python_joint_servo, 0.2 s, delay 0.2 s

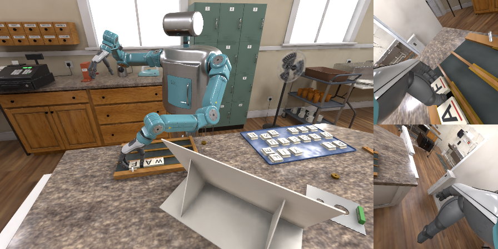R joints 68 73 -30 125 76 -97 42, 421 -342 314, 0 0 -100, 100 0 0, 96, tips 15 -12 123, 21 106 124, 4 106 125. L joints 48 16 -25 69 43 -70 -24, 609 163 34, 1 0 -100, -76 65 -1, 41, tips 15 -18 124, 21 -73 125, 4 -74 126. Torso joints 367. Base. Camera 908 709 542, -68 -56 -48, -63 77 -1
right.servo_j([1.195, 1.270, -0.526, 2.182, 1.326, -1.688, 0.741])
right.gripper.move(0.096)
right.move_thumb(0.015, -0.012, 0.123)
right.move_index(0.021, 0.106, 0.124)
right.move_middle(0.004, 0.106, 0.125)
left.servo_j([0.840, 0.273, -0.437, 1.211, 0.757, -1.226, -0.422])
left.gripper.move(0.041)
left.move_thumb(0.015, -0.018, 0.124)
left.move_index(0.021, -0.073, 0.125)
left.move_middle(0.004, -0.074, 0.126)
torso.move(0.367)
base.move(0.000, 0.000, 0.000)

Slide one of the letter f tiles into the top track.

right.servo_j([1.196, 1.269, -0.526, 2.183, 1.326, -1.690, 0.741])
left.servo_j([0.773, 0.338, -0.412, 1.338, 0.781, -1.278, -0.394])
left.gripper.move(0.048)
left.move_thumb(0.015, -0.014, 0.124)
left.move_index(0.021, -0.078, 0.125)
left.move_middle(0.004, -0.078, 0.126)
